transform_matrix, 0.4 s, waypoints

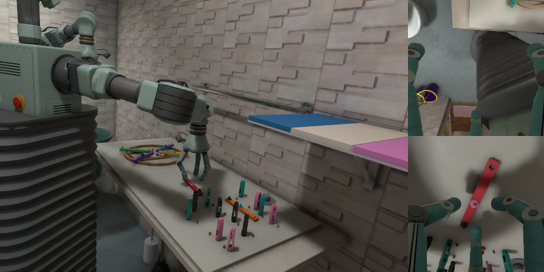R 211 -539 900, -5 -3 -100, 66 -76 -1, 49, tips 0 -32 146, 28 16 147, -28 16 147. L 326 53 1166, 0 0 -100, 0 -100 0, 142, tips 0 82 147, 71 -41 147, -71 -41 147. Base. Camera -641 -867 1279, 91 33 -25, 36 -93 10
right matrix: 0.754 0.655 -0.052 0.211 0.655 -0.755 -0.031 -0.539 -0.060 -0.011 -0.998 0.900; gripper: 0.049; thumb: 0.000 -0.032 0.146; index: 0.028 0.016 0.147; middle: -0.028 0.016 0.147
left matrix: 1.000 0.000 -0.002 0.326 0.000 -1.000 0.002 0.053 -0.002 -0.002 -1.000 1.166; gripper: 0.142; thumb: 0.000 0.082 0.147; index: 0.071 -0.041 0.147; middle: -0.071 -0.041 0.147
base: 0.000 0.000 0.000

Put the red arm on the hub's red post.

right matrix: 0.624 0.781 -0.004 0.212 0.781 -0.624 -0.003 -0.542 -0.004 -0.001 -1.000 0.891
left matrix: 1.000 0.000 -0.002 0.326 0.000 -1.000 0.001 0.053 -0.002 -0.001 -1.000 1.166
